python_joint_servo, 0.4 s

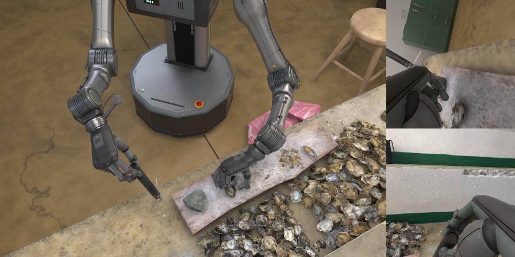R joints 59 -8 63 31 -63 12, 815 165 288, 0 61 -79, 91 33 26, 18, tips 19 37 147, 28 73 149, 8 73 149, -12 51 67, -26 50 60. L joints 16 39 88 71 -61 -86, 685 443 64, 57 11 -82, -28 96 -7, 32, tips 19 -21 131, 19 -90 132, 7 -52 88, -12 -48 78, -25 -46 71. Torso joints 384. Camera 1188 490 1153, -54 -20 -82, -32 95 -2
right.servo_j([1.036, -0.145, 1.103, 0.543, -1.094, 0.206])
right.gripper.move(0.018)
right.move_thumb(0.019, 0.037, 0.147)
right.move_index(0.028, 0.073, 0.149)
right.move_middle(0.008, 0.073, 0.149)
right.move_ring(-0.012, 0.051, 0.067)
right.move_little(-0.026, 0.050, 0.060)
left.servo_j([0.281, 0.686, 1.531, 1.232, -1.058, -1.501])
left.gripper.move(0.032)
left.move_thumb(0.019, -0.021, 0.131)
left.move_index(0.019, -0.090, 0.132)
left.move_middle(0.007, -0.052, 0.088)
left.move_ring(-0.012, -0.048, 0.078)
left.move_little(-0.025, -0.046, 0.071)
torso.move(0.384)

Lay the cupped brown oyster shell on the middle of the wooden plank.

right.servo_j([1.036, -0.144, 1.101, 0.545, -1.093, 0.205])
right.gripper.move(0.003)
right.move_thumb(0.022, 0.061, 0.139)
right.move_index(0.026, 0.059, 0.145)
right.move_middle(0.007, 0.061, 0.144)
right.move_little(-0.026, 0.049, 0.061)
left.servo_j([0.287, 0.663, 1.474, 1.239, -1.044, -1.563])
left.move_thumb(0.019, -0.022, 0.130)
left.move_index(0.019, -0.091, 0.132)
left.move_middle(0.007, -0.051, 0.088)
left.move_little(-0.025, -0.046, 0.070)
